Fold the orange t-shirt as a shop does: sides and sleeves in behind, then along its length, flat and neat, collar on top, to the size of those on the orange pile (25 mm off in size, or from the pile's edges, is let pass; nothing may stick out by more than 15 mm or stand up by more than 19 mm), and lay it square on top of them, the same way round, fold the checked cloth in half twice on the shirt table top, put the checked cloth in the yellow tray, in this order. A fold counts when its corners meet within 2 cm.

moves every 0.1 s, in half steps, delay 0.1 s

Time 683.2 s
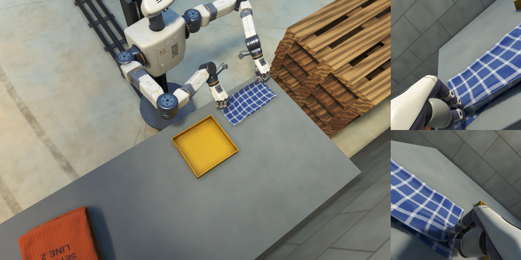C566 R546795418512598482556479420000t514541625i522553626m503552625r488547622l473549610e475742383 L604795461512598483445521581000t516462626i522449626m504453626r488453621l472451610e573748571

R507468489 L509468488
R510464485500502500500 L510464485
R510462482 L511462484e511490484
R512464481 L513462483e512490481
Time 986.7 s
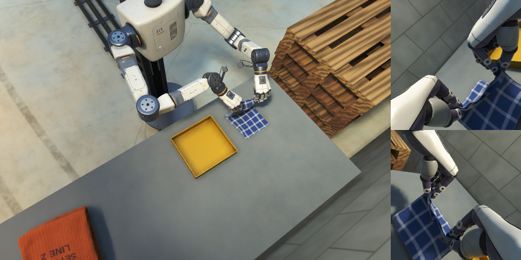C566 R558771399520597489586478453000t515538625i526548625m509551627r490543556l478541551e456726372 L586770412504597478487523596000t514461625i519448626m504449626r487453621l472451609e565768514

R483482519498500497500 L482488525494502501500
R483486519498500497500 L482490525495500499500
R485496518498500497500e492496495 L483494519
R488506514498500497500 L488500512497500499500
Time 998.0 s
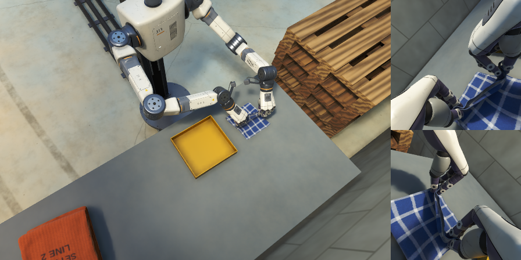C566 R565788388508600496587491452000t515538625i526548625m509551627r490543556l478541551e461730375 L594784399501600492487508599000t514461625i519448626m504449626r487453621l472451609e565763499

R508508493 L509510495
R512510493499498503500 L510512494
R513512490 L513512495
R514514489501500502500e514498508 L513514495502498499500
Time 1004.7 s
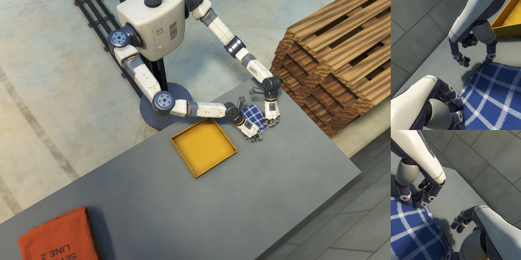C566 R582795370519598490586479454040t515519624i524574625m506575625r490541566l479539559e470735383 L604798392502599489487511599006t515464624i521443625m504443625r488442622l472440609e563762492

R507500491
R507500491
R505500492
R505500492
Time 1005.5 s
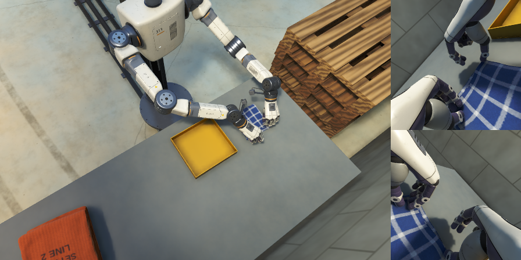C566 R584795367519598490586479454040t515519624i524574625m506575625r490541566l479539559e473735385 L604798392502599489487511599006t515464624i521443625m504443625r488442622l472440609e563762492

R503504494e506494503
R502506496
R502506496
hold
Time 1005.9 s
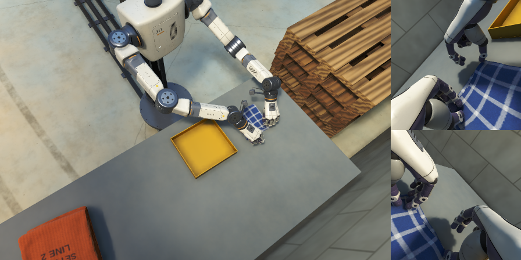C566 R585795366519598490586479454040t515519624i524574625m506575625r490541566l479539559e474734386 L604798392502599489487511599006t515464624i521443625m504443625r488442622l472440609e563762492

R502504499
hold
hold
hold
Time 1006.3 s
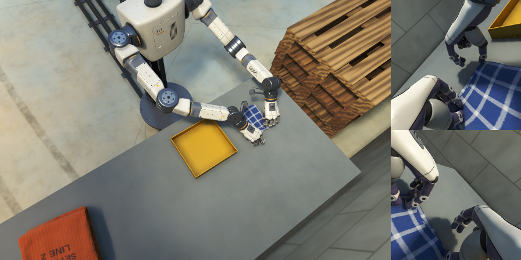C566 R585796366519598490586479454040t515519624i524574625m506575625r490541566l479539559e475735386 L604798392502599489487511599006t515464624i521443625m504443625r488442622l472440609e563762492

hold
R499502498
L500502500
R500502500
R500502500 L500504500
R498504501
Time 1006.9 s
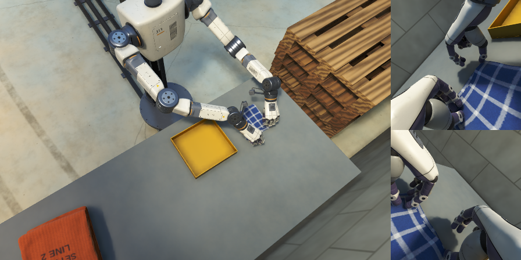C566 R585797366519598490586479454040t515519624i524574625m506575625r490541566l479539559e475735386 L604798392502599489487511599006t515464624i521443625m504443625r488442622l472440609e563762492

L500502500
L500502500
R501502502
R501504502
hold
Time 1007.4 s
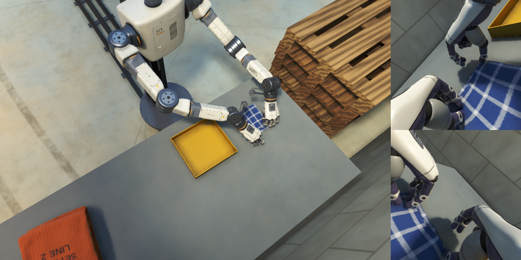C566 R585797366519598490586479454040t515520624i524574625m506575625r490541566l479539559e474735386 L604799392502599489487511599006t515464624i521443625m504443625r488442622l472440609e563762492

hold
R498504501
hold
hold
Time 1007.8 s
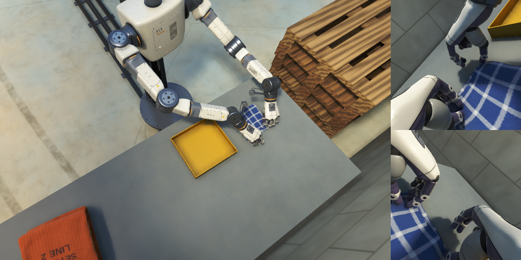C566 R585798366519598490586479454039t515520624i524574625m506575625r490541566l479539559e474736387 L604799392502599489487511599006t515464624i521443625m504443625r488442622l472440609e563762492

R500504500
Rt500498501
hold
Rt500497501
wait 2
Rt500496500
L502502499
hold
L503502501
Rt500496500 L503502501
L505502501
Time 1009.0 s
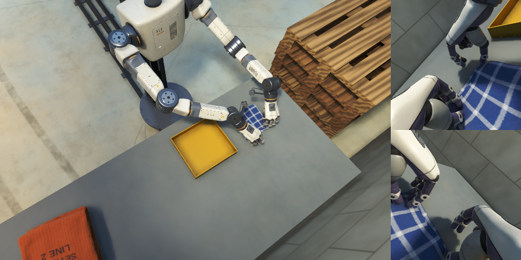C566 R585798366519598490586479454039t515520624i524574625m506575625r490541566l479539559e474736387 L604799392502599489487511599006t515464624i521443625m504443625r488442622l472440609e563762492

Rt500496501 L507502500
L508502502
Lt499501500
L505502501
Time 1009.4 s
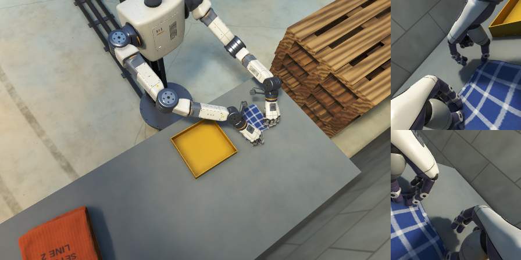C566 R585797366519598490586479454040t515519625i524574625m506575625r490541566l479539559e474736387 L605799393502599489487511599005t516463624i521443625m504443625r488442622l472440609e563762492

L507502500
hold
hold
Lm500499500
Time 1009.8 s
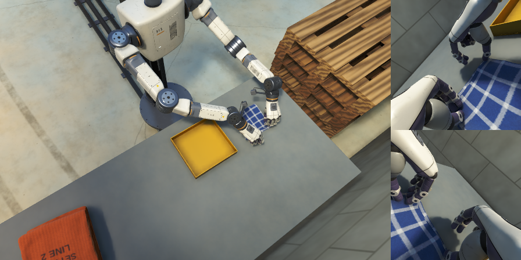C566 R585797366519598490586479454040t515519624i524574625m506575625r490541566l479539559e474736387 L606799393502599489487511599006t515463624i521443625m504443625r488442622l472440609e563761492

hold
Rt500496500
Lt499502501
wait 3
L503498501t498502500
L503496501
R500500500 L502492499
R500496500t500497500 L499488498
R500490500 L501482497t501499500
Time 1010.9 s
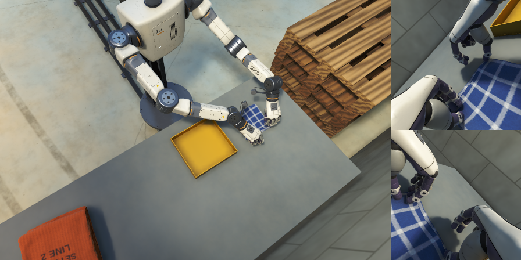C566 R585797366519598490586479454041t515519624i524574625m506575625r490541566l479539559e474736387 L606798393502599489487511599008t514465625i521443625m504442625r488442622l472440609e564761492

R500482500 L502478496
R500474500t500501500 L504472495
R499468503t500503500 L504468495
R498466504 L505466492
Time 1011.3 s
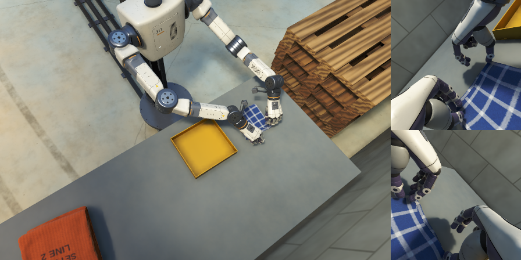C566 R585794366519598490586479454043t515516624i524574625m506575625r490541566l479539559e474734385 L606794392502599489487511599007t514464625i521443625m504442625r488442622l472440609e564759491

R496466505 L505470492
R496474505 L503476494
R498480504 L501484495
L502492496
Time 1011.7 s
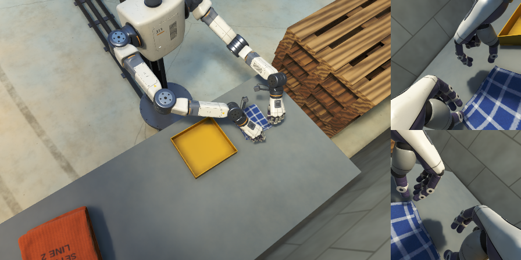C566 R584788367519598490586479454040t515519624i524574625m506575625r490541566l479539559e472731383 L607788391502599489487511599007t515464625i521443625m504442625r488442622l472440609e566756490

L502498499
hold
hold
hold
R491496501 L498498501500498500500t500506500i500494501m500494500r500494500l500494500
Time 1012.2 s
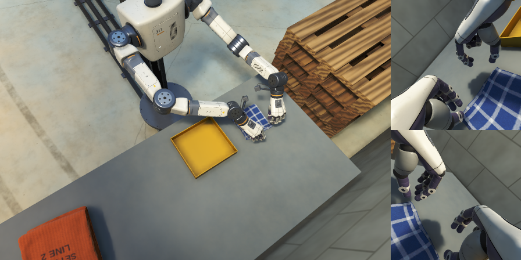C566 R584787367519598490586479454040t515519624i524574625m506575625r490541566l479539559e472731383 L608787390502599489487511599007t515464625i521443625m504442625r488442622l472440609e566756489

R478490499499500498500 L496498500503496501500t500518500i500482501m500484500r500485500l500487501
R464480498498498497500e457486467 L493496500503494501500t500529500i500475501m500471500r500471500l499476501
R452476498497496495500 L490494499503492501500t500526500i500477500r500475500l500477500
R439470499496496493500 L488494500503490501500i500483499m500484499
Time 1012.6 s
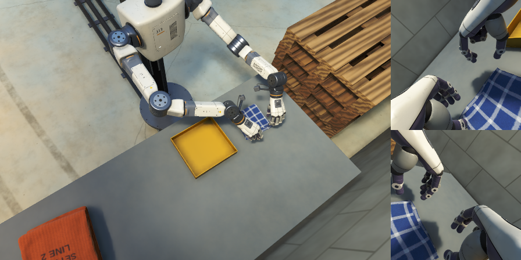C566 R579784367521597489586477455040t515519624i524574625m506575625r490541566l479539559e467730379 L607786390501600490484510598047t515484625i521423626m504421626r488422622l472422611e566756489

R428466501496496493500 L488494500503488501500m500494499r500493499l502494499
R422466502498496492500 L486492499503484501500m500497500r500497500l501496499
R421472505498496492500 L485492497503480501500l500497499
R423480511496496493500e418494472 L485496497503476501500
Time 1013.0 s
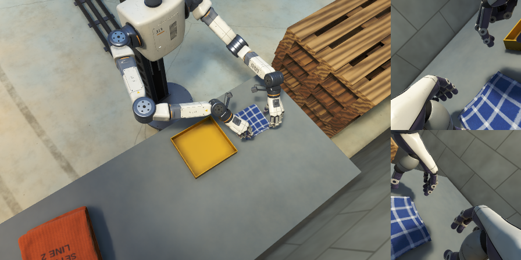C566 R565777367526596487586471457040t515519624i524574625m506575625r490541566l479539559e452728370 L604784391502600492474508596070t514496625i521411625m504411625r488410622l473410609e565757490

R425488514497498495500 L486498499503472501500
R433494516498500497500 L487498501503470501500
R437496519498500497500 L488500500503468501500
R440498519497498495500 L488500500503468501500l500498499
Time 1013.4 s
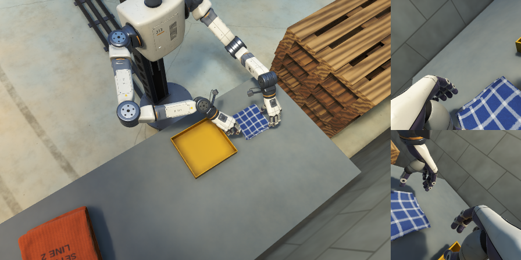C566 R550774370531594485585466459040t515519624i524574625m506575625r490541566l479539559e436728366 L601784390502600494456506589070t514496625i521410625m504410625r488410622l473411609e563760489

R438500518 L488500500503468501500
R438500518500500496500 L487500498501470502500
R441500518500500496500e442504500 L487500498501470502500
R446500518498500497500e449498500 L488502500503468501500
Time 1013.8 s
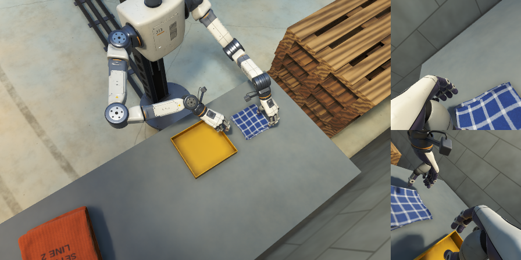C566 R538774374534593484584462460040t515519624i524574625m506575625r490541566l479539559e423730364 L599784390502600496437505577070t514496625i521410625m504410625r488410622l473412609e561762487

R452502517498500497500 L487502498503468501500
R457502518498500497500 L487504498503470501500
R464502517 L489502497503470501500
R466504518499500498500 L490502499500468500500
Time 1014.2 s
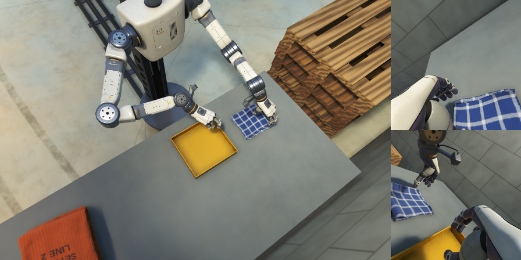C566 R528774377537591482583459461040t515519624i524574625m506575625r490541566l479539559e413731365 L596784390502600498421503562070t514496625i521410625m504410625r488410622l473412609e557762484

R469504518498500497500 L488502500500468500500
R471506517 L487504498500470500500
R472506516499500498500 L487504498503470501500
R472506516501500497500 L489504497503468501500
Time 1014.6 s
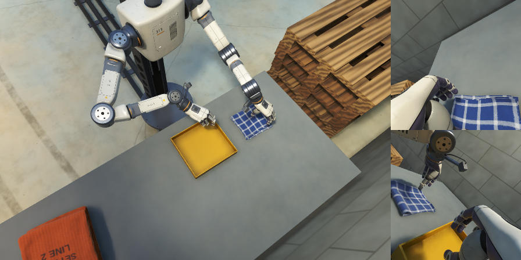C566 R522775381538591481582457461040t515519624i524574625m506575625r490541566l479539559e407732366 L594785390502600498410503543070t515496625i521410625m504410625r488410622l473412610e554763480

R475506517500500496500 L489504497500468500500
R476506519 L489504497500468500500
R476506519499500498500e484500505 L487504498500468500500
R478506518 L490506499501470502500
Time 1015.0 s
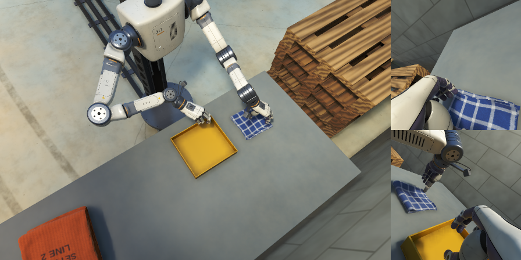C566 R517776384540590481581455461040t515519624i524574625m506575625r490541566l479539559e403734367 L592786390502600499402502521070t514496625i521410625m504410625r488410622l473412610e550762475

R478506518499500498500 L490510499501470502500
R476506519499500498500 L490514499502468499500e494482478
R478504518 L490516499502468499500e500478481
R479506519499500498500 L491520501500468500500e500476481
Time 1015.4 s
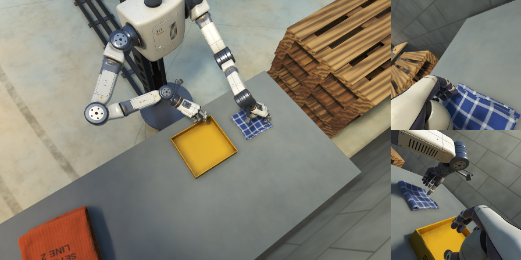C566 R512777388541589480580454461040t515519624i524574625m506575625r490541566l479539559e399734368 L590788389502600500400502499070t515496625i521410625m504410625r488410622l473412610e547759470

R481506518 L491524501501470502500e496478481
R484506516 L493526500501474502500e497478483
R488506514 L496526500500478500500e498482485
R493504511 L498520501500484500500e498484489
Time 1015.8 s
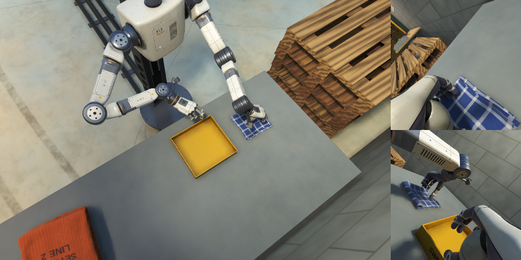C566 R508778391542588480580453462040t515519624i524574625m506575625r490541566l479539559e396736369 L588793389501600501402501479070t515496625i521410625m504410625r488410622l473412610e546755466

R494502510 L498516501500488500500e498488492
L500508500e499494494
R498502501 L500504500e501498497
hold
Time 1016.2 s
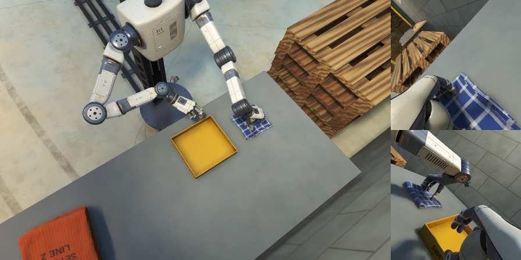C566 R507779393542589480580454462040t515519624i524574625m506575625r490541566l479539559e396736370 L588796390502600501404502472070t515496625i521410625m504410625r488410622l473412610e546752464

hold
hold
L500502500
L500506500
L500510500e505498501
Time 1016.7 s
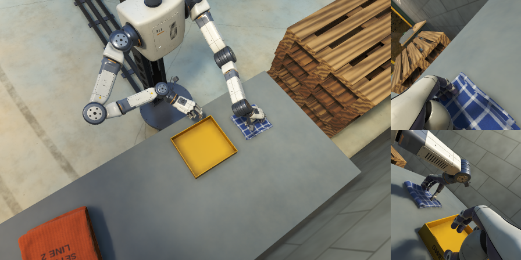C566 R507779393542589480580454462040t515519624i524574625m506575625r490541566l479539559e396736370 L588796390501600501404502472070t515496625i521410625m504410625r488410622l473412610e546752464

L500510500e507496500
L502508499e507494500
L500506500e505496501
L500504500e505496501
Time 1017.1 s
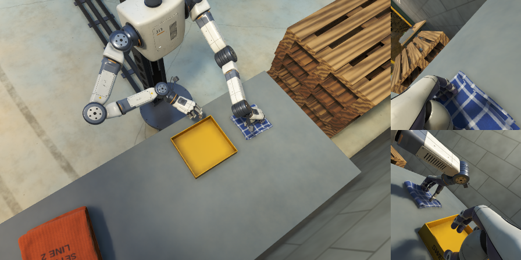C566 R507779393542589480580454462040t515519624i524574625m506575625r490541566l479539559e396736370 L588798389502600501404502472070t515496625i521410625m504410625r488410622l473412610e547752464

L500504500e505494501
L500504500e507494500
L500504500e507494500
L500504500e506494499
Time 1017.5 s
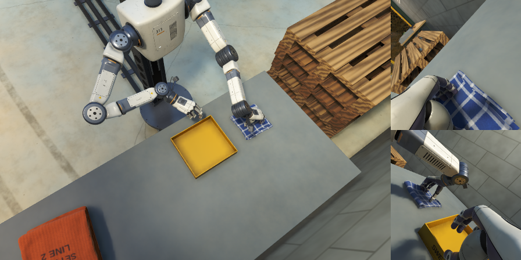C566 R507779393542589480580454462040t515519624i524574625m506575625r490541566l479539559e396736370 L588799389502600501404502472070t514496625i521410625m504410625r488410622l473412610e548751465

L500504500e504494500
L500504500t501500500e503496501
L500504500
L500506500
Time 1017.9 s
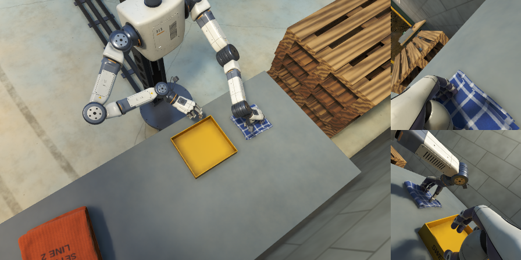C566 R507779393542589480580453462040t515519624i524574625m506575625r490541566l479539559e396736370 L588799389501600501404502472071t514496625i521410625m504410625r488410622l473412610e549749465

Lt501500499
L500500500
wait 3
Lt501499501
hold
hold
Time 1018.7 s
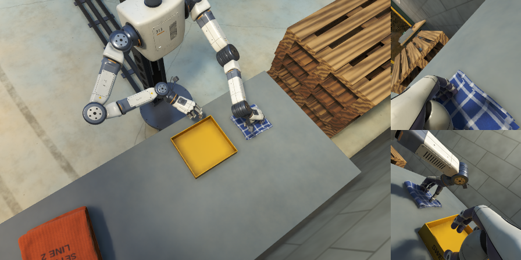C566 R507779393542589480580454462040t515519624i524574625m506575625r490541566l479539559e396736370 L588799390501600501404502472071t515496624i521410625m504410625r488410622l473412610e549749465

L500502500
L500504500
hold
L500504500
L500506500
hold
Lm501501500
L498506501500504500500
L496506505500510500500
L495506508500516500500
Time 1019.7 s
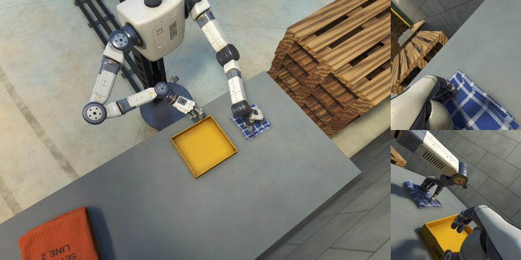C566 R507779393542589480580454462040t515519624i524574625m506575625r490541566l479539559e396736370 L587799390501600500404501474070t516495625i521410625m504411625r488410622l473412610e550750465

L494506510500522500500t499500500
L493506511500526500500
L493506511500530500500
L493506511502530499500t497500499m499500500
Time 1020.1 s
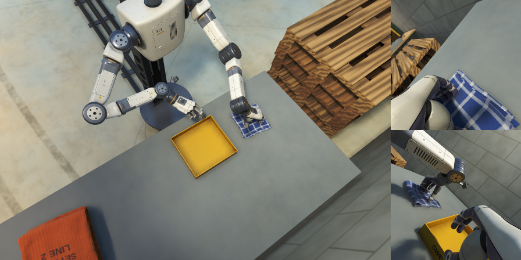C566 R507779393542589480580454462040t515519624i524574625m506575625r490541566l479539559e396736370 L586799391501600499401501489070t517495625i521410625m505411625r488410622l473412610e553754471

L492506514502530499500
L491506512500530500500
L492506514500532500500
L492506514500532500500
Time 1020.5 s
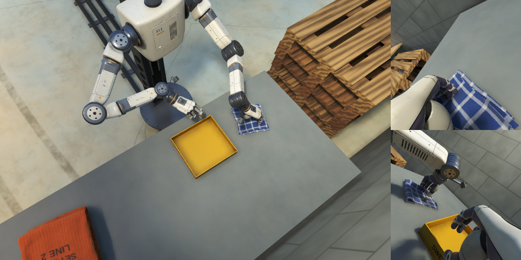C566 R507779393542589480580454462040t515519624i524574625m506575625r490541566l479539559e396736370 L585799393501600499400501510070t515495624i521410625m504410625r488410622l473412610e558757479

L492506514500530500500
L493506511501530502500t499501501
L491508512501530502500
L491508512500530500500m501501500
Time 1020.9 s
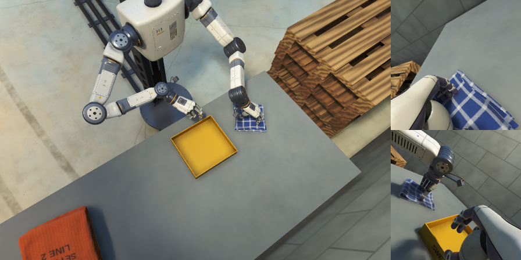C566 R507779393542589480580454462040t515519624i524574625m506575625r490541566l479539559e396736370 L583799396501600499405501531070t515496624i521410625m504410625r488410622l473412610e562759486

L491506512500530500500
L491508512502532499500
L492508514502530499500
L492508514500530500500
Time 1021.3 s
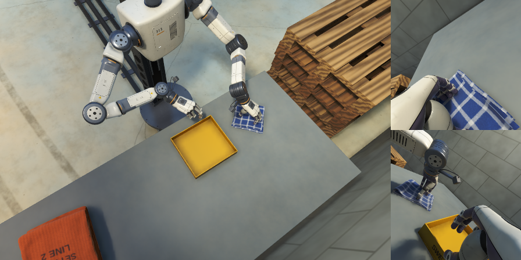C566 R507779393542589480580454462040t515519624i524574625m506575625r490541566l479539559e396736370 L581799398501600499413501550070t515496625i521410625m504411625r488410622l473412609e565760493

L494508513500528500500
L494506510500524500500
L495506508500520500500
L497508506500514500500
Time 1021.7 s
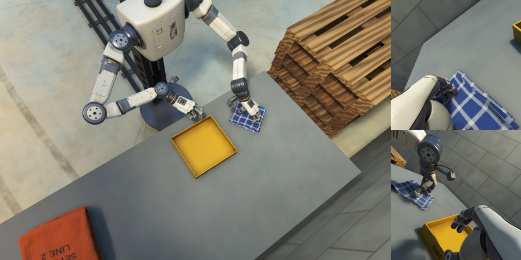C566 R507779393542589480580454462040t515519624i524574625m506575625r490541566l479539559e396736370 L580799400501600499424501564070t515496625i521410625m504411625r488410622l473412609e568760499

L499508505500510500500m499500501
hold
hold
Lm500501500
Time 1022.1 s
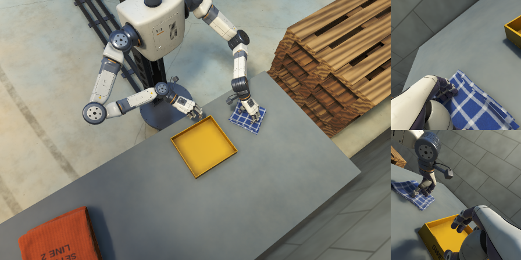C566 R507779393542589480580454462040t515519624i524574625m506575625r490541566l479539559e396736370 L579799400500600499427501569070t515496625i521410625m504410626r488410622l473412609e568760501

L499508503500502500500t499500499
L499508505501506497500
L495508508501512497500
L494506510502518499500
L494508513500522500500
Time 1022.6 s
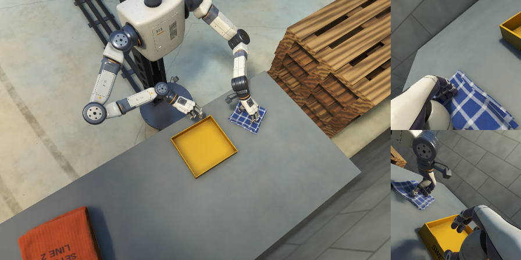C566 R507779393542589480580454462040t515519624i524574625m506575625r490541566l479539559e396736370 L579799401502600499431502573070t515495624i521410625m504411626r488410622l473412609e569760502

L492508514500526500500
L490508515500530500500t500501501
L490508515500532500500
L490508515501532502500
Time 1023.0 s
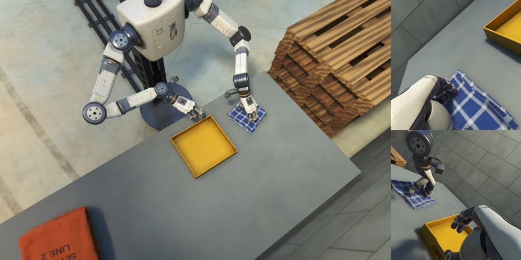C566 R507779393542589480580453462040t515519624i524574625m506575625r490541566l479539559e396736370 L577799403501600498446502584070t515495624i521410625m504411626r488410622l473412609e571759507

L491508517501532502500
L491508517500532500500m501500500
L493508516500532500500
L492508514500532500500t499502500
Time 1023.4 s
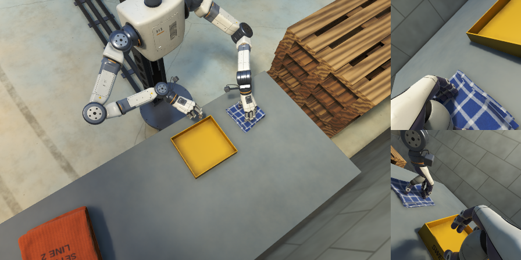C566 R507779393542589480580454462040t515519624i524574625m506575625r490541566l479539559e396736370 L575799406501600499466501594070t515495625i521410625m504411626r488410622l473412609e573757512

L491508517500532500500
L491506517500532500500
L491506517500532500500
L492508514500532500500m500500499
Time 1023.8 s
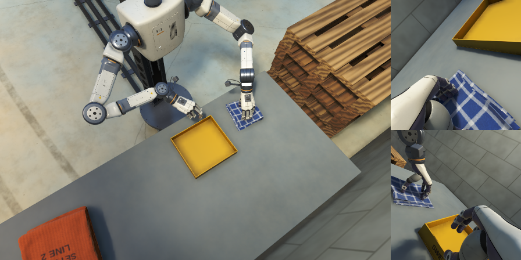C566 R507779393542589480580454462040t515519624i524574625m506575625r490541566l479539559e396736370 L573799409501600499487501599071t515496625i521410625m505411625r488410622l473412609e575755515

L490508515500532500500t500498500i500503500m500501500r500507500l499502500
L493506516500532500500t501493500i500505500m500502500l499502500
L493506516500532500500t501492500i500506500m500503500l499502500
L493508516498532501500m500503500r500503500l499500499
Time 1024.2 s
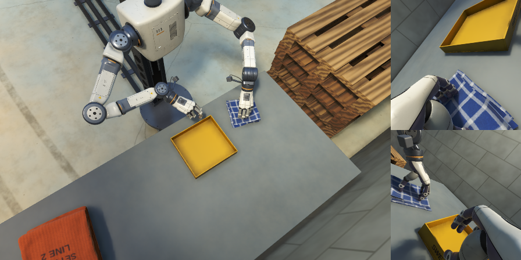C566 R507779393542589480580453462040t515519624i524574625m506575625r490541566l479539559e396736370 L571799411501600499510501600065t515492625i521414625m504412625r488416622l473417611e576753517

L490508515499532503500i500503500m500504500r500504500l499501498
L490508515501532502500i500503500m500504500r500505500l499502498
L490506518500532500500i500503500m500504500r500505500l499503498
L489506521500532500500i500503500m500503500r500504500l500502499
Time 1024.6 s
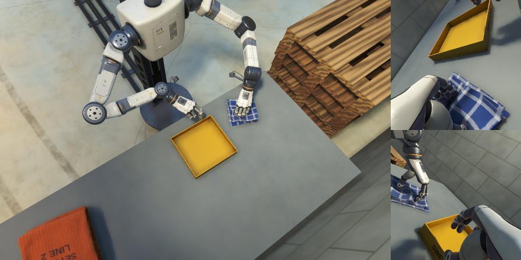C566 R507779393542589480580454462040t515519624i524574625m506575625r490541566l479539559e396736370 L569799414500600499531501595055t515487625i521418625m504416625r488420622l473420610e577752518

L487506522500532500500m500503500r500504500l500502500
L487506522501532502500t500501500i500502500l500502500
L487506522501532502500l500502500
L487506522501530502500m500502500r500501500
